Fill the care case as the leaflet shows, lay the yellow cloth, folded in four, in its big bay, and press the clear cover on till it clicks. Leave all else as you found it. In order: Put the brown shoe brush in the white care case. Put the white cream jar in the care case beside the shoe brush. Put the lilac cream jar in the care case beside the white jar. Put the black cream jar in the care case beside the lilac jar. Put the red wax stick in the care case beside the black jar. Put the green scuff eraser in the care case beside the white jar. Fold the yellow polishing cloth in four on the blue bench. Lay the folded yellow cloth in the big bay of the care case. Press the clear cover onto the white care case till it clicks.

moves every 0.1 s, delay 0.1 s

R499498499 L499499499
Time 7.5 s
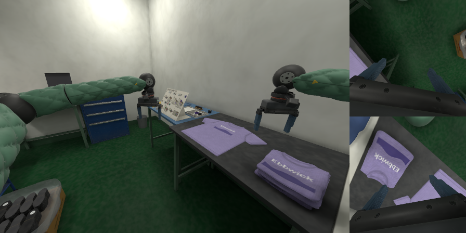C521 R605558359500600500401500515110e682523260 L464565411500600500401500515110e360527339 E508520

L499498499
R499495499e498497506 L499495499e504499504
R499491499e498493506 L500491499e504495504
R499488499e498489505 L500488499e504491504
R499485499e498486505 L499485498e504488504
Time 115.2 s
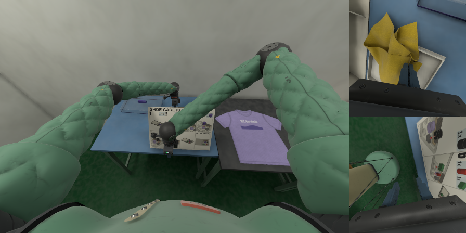C549 R493662322500600500510500600045e594544360 L501686428502594466495534594002e422583359 E500548

L497477496506501501500
L495470497508501501500
L496469496508501500500
L495467496508501500500
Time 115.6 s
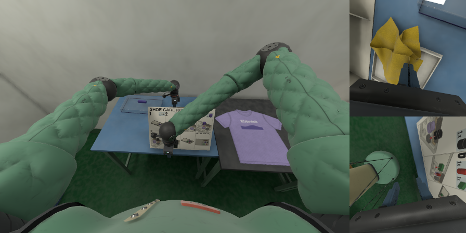C549 R493662322500600500510500600045e594544359 L500679426501596473496527596002e415576359 E500548

L495466496508502500500
L493464496507502500500
L492463496506501500500
L490460495504501500500
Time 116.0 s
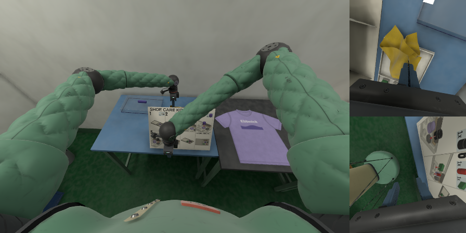C549 R493662322500600500510500600045e595544360 L497664425501599485499515599002e404565359 E500548

L489458494503501500500
L487459494503501500500e488480498
L487458494503501501500e487478496
L487456494502501500500e487479496
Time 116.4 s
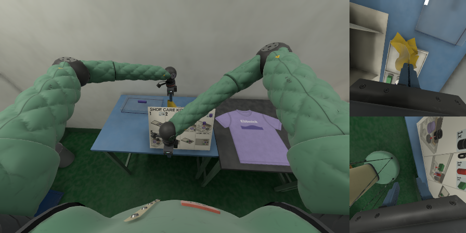C549 R493662322500600500510500600045e595544360 L493647423501600491500509600002e394553357 E500548

L487457494502501500500
L486459493503501500500
L485458494503501500500
L482460493502501500500
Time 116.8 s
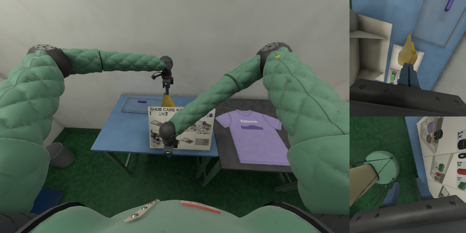C549 R493661322500600500510500600045e595543360 L487629421501600496501504600002e385542353 E500548

L479462491502501501500
L474465490503501501500
L471468489502501500500
L467474488
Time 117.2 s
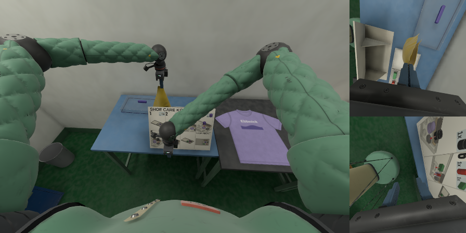C549 R493662322500600500510500600045e595543360 L477613418500600500503500600002e374533347 E500548

L465478488500501500500e476494484
L463483488e476495483
L461486487e474499481
L460489486e474502480
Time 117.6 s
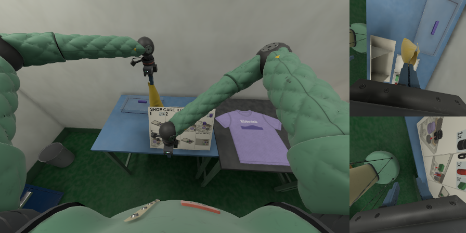C549 R493662323500600500510500600045e595544360 L462604414501600501504499600002e361529338 E500548

L461492486e476502480
L462493485
L462493484500501500500
L462494484
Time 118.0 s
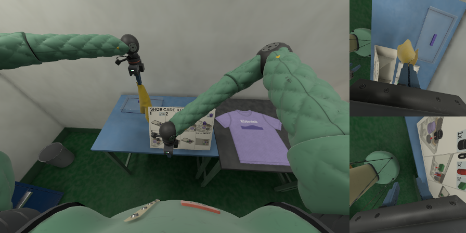C549 R494662323500600500510500600045e596544360 L444600408501600500504500600002e348528327 E500548

L463496483
L463497482e480502477
L465497481e481504477
L466497480500501501500e481506476
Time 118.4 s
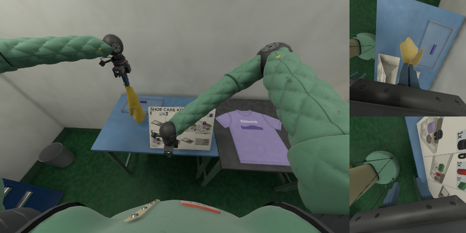C549 R494662323500600500510500600045e596544360 L427599401501600500505500600002e336530314 E500548

L466499479e482508476
L467499480e483506475
L468500479
L467500478
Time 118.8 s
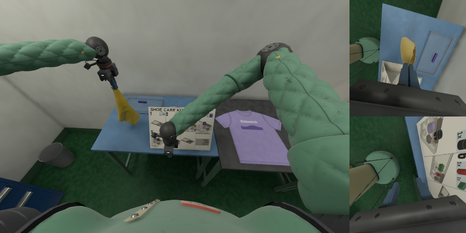C549 R494662323500600500510500600045e596544360 L412599393500600501506499600002e326532300 E500548

L468499478
L469500479500501500500
L469500479
L473500481
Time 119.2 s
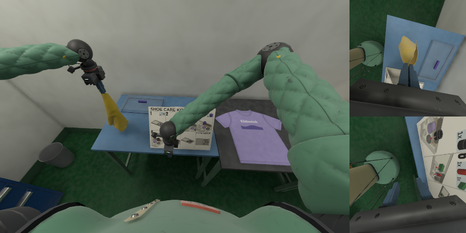C549 R494661323500600500510500600045e597543360 L397600384500600501507499600002e318535285 E500548

L479500485
L489499492
L497499497
hold
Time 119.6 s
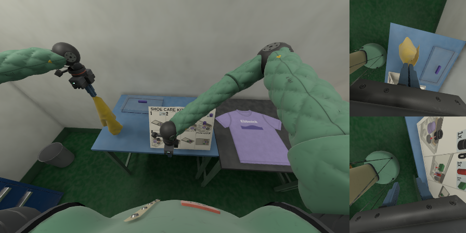C548 R494662323500600500510500600045e597544361 L388600379501600501507499600002e314538276 E500548

L502498499
hold
hold
hold
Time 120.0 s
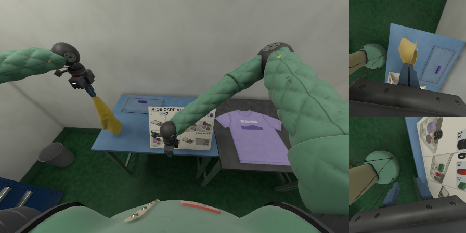C549 R494662323500600500510500600045e597544360 L387601378500600500507500600002e313538275 E500548

L502497498
hold
hold
hold
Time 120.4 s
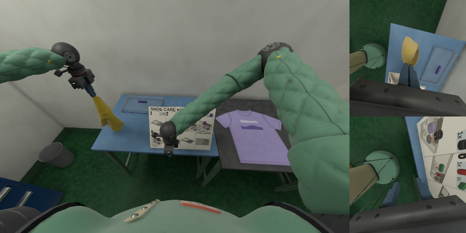C549 R494662323500600500510500600045e597544361 L388600378500600500507500600002e313538275 E500548

hold
hold
hold
hold
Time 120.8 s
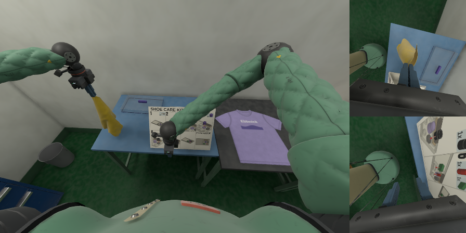C549 R494662323500600500510500600045e597544360 L388600378500600500507500600002e313538275 E500548

hold
hold
hold
hold
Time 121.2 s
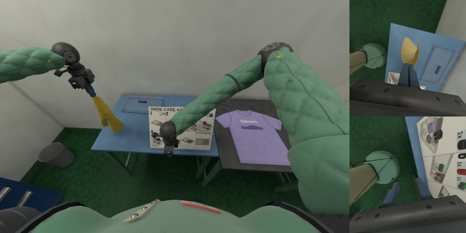C549 R494662323500600500510500600045e597543360 L388600378500600500507500600002e313538275 E500548

hold
hold
hold
hold
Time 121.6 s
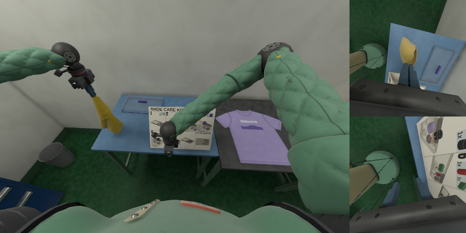C549 R494662323500600500510500600045e597543360 L388600378500600500507500600002e313538275 E500548

hold
hold
hold
hold
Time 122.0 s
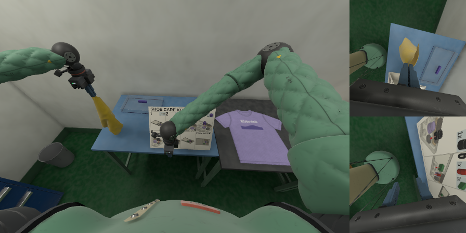C549 R494662323500600500510500600045e597544360 L388600378500600500507500600002e313538275 E500548

hold
hold
hold
hold
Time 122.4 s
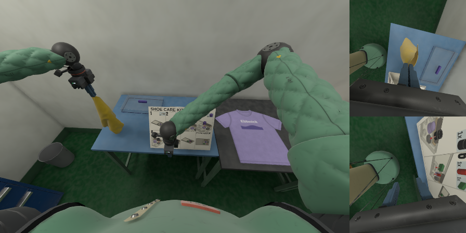C549 R494662323500600500510500600045e597544360 L388600378500600500507500600002e313538275 E500548

hold
hold
hold
hold
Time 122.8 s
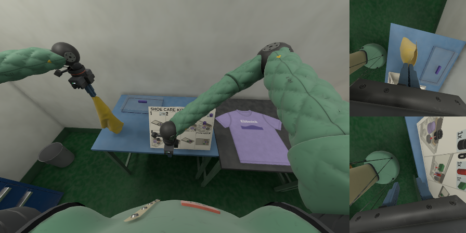C549 R494662323500600500510500600045e597544360 L388600378500600500507500600002e313538275 E500548

hold
hold
hold
hold
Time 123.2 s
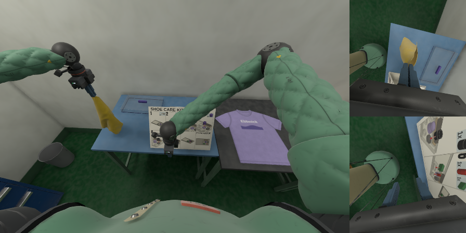C549 R494662323500600500510500600045e597544360 L388600378500600500507500600002e313538275 E500548

hold
hold
hold
hold
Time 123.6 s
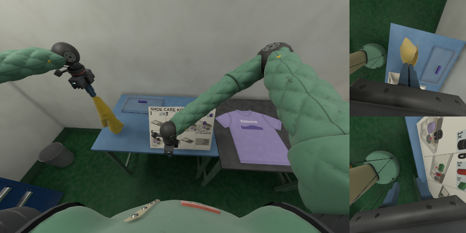C549 R494662323500600500510500600045e597544360 L388600378500600500507500600002e313538275 E500548

hold
hold
hold
hold
